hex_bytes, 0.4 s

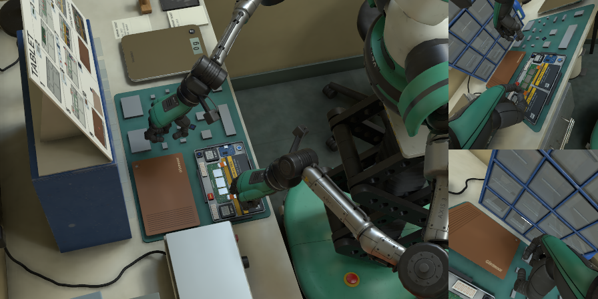R -117 1309 951, 0 100 0, -97 0 -24, 9, tips 17 29 106, 18 64 108, 6 43 74, -10 41 66, -22 40 59. L 92 1326 795, 13 99 -4, 95 -14 -28, 0, tips 32 -78 94, 29 -110 121, 5 -41 64, -10 -38 59, -22 -37 55. Base. Camera 1370, 1 82 58, 100 -1 0

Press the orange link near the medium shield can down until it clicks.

800800800800800800E7E8008008008008008008008008008008008008008008007F97E9851800800800FFF800800800800800800800800800800800800800800800800800800
